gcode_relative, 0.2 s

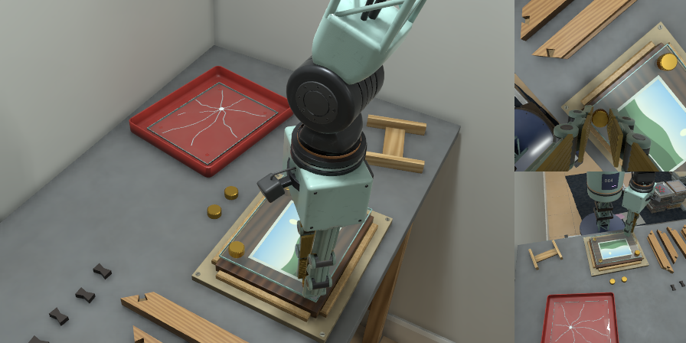R 655 -41 76, 0 0 -100, 66 -75 0, 24. Camera 456 507 808, 35 -65 -68, -87 -49 2

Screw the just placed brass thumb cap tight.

G91 G1 X-0.3 Y0.2 Z-0.3 A-0.1 B0.1 C-5.7 S34.4
